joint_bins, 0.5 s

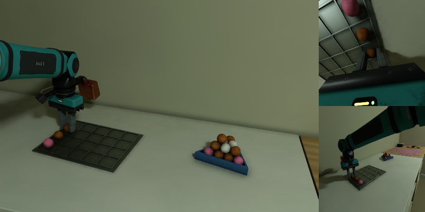R joints -24 21 86 0 72 18, 788 329 23, 0 0 -100, -12 99 0, 27. Camera 166 -444 558, 76 50 -42, 56 -83 5

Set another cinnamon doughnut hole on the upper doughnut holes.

130 126 120 128 139 126 58
